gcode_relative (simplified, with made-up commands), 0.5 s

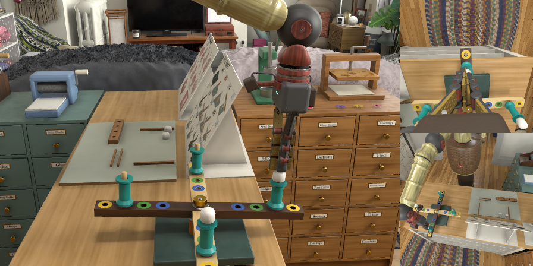R 853 -129 177, -7 0 -100, 3 -100 0, 0. Base. Camera 659 -956 574, 3 93 -37, 100 -4 -1

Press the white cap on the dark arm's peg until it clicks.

G91 G1 X-1.2 Y-0.9 Z10.6 A0.3 B-2.1 C0.0 S0.2
